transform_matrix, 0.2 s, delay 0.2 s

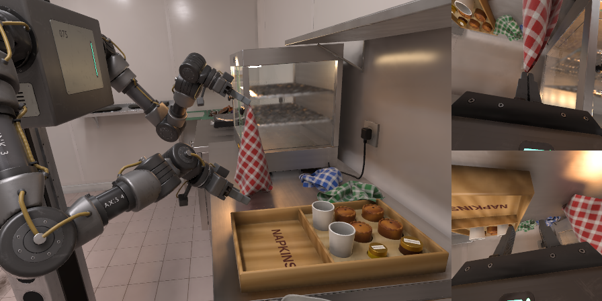R 534 -104 109, 70 31 -64, -41 91 0, 50. L 586 150 330, 82 -2 -58, 2 100 0, 1. Base. Camera 507 -785 456, 0 95 -30, 100 -2 -7
right matrix: -0.582 -0.411 0.702 0.534 -0.265 0.912 0.314 -0.104 -0.769 -0.003 -0.639 0.109; gripper: 0.050
left matrix: -0.576 0.017 0.817 0.586 0.007 1.000 -0.016 0.150 -0.817 -0.004 -0.576 0.330; gripper: 0.001
base: 0.000 0.000 0.000

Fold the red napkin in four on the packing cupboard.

left matrix: -0.576 0.016 0.817 0.586 0.007 1.000 -0.015 0.150 -0.817 -0.003 -0.576 0.331; gripper: 0.003
